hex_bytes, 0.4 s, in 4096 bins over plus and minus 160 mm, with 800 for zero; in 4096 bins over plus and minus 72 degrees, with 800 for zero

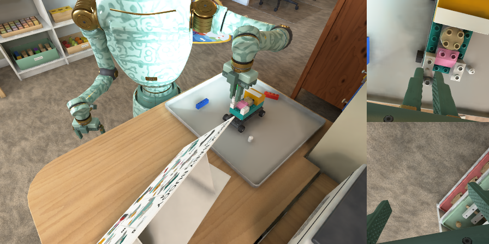R -450 880 694, 0 100 0, 100 0 -2, 110. L 195 529 606, 3 100 -4, 64 -5 -76, 14. Base. Camera 1440, 1 74 67, 100 -1 0

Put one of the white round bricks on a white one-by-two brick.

8008008008008008000007F980A84B8248047F2F11800800800
